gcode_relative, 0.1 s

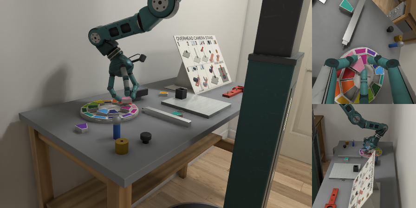R 329 135 65, -53 32 -78, 23 94 23, 33, tips 0 -27 152, 17 10 149, -24 14 152. Base. Camera -220 762 317, 53 -79 -32, -82 -57 5

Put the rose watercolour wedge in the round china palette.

G91 G1 X0.1 Y-0.6 Z-0.4 A-0.4 B0.1 C0.3 S18.2
